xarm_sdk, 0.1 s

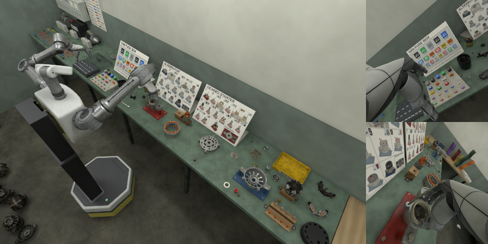R 607 -155 133, -13 2 -99, -11 -99 0, 48, tips 13 18 134, 26 83 135, 7 83 135, -11 43 70. L 432 458 305, 0 0 -100, -100 0 0, 104, tips 9 10 133, 25 -112 135, 6 -113 135, -11 -113 131. Base. Camera -147 -1129 1254, 50 43 -76, 67 -75 2
right.set_servo_cartesian([607.4, -154.6, 132.9, -179.9, 7.5, -6.3])
right.set_gripper_position(395)
right.move_thumb(13.3, 18.4, 134.1)
right.move_index(25.8, 82.8, 135.4)
right.move_middle(7.0, 82.7, 135.3)
right.move_ring(-10.9, 43.4, 70.4)
left.set_servo_cartesian([431.7, 457.7, 304.9, -179.8, 0.0, -89.9])
left.set_gripper_position(850)
left.move_thumb(8.8, 9.9, 133.1)
left.move_index(24.9, -112.5, 134.8)
left.move_middle(6.5, -112.6, 135.3)
left.move_ring(-11.4, -113.3, 131.3)
base.move(0.0, 0.0, 0.0)

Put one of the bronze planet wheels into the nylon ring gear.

right.set_servo_cartesian([607.2, -154.9, 144.1, -179.9, 7.5, -6.3])
right.set_gripper_position(397)
right.move_thumb(13.5, 18.9, 134.1)
right.move_index(25.8, 82.9, 135.4)
right.move_middle(6.9, 82.8, 135.2)
right.move_ring(-10.9, 43.5, 70.9)
left.set_servo_cartesian([431.7, 457.8, 304.9, -179.8, -0.1, -89.9])
base.move(-0.1, 0.2, 0.0)
